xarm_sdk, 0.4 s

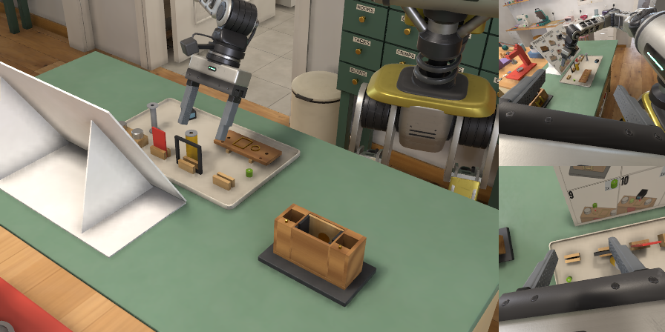R 446 -381 127, 48 -15 -86, -31 -95 0, 82. L 268 106 363, 9 -96 -25, -92 1 -38, 110. Base. Camera 1365 30 734, -78 -27 -57, -33 94 0
right.set_servo_cartesian([445.8, -381.4, 127.5, -179.7, -30.3, -18.4])
right.set_gripper_position(632)
left.set_servo_cartesian([267.9, 105.8, 363.3, -123.6, -62.6, -143.9])
left.set_gripper_position(850)
base.move(0.0, 0.0, 0.0)

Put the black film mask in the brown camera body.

right.set_servo_cartesian([423.0, -425.1, 109.3, -180.0, -30.7, -18.3])
base.move(-0.2, 0.0, 0.0)
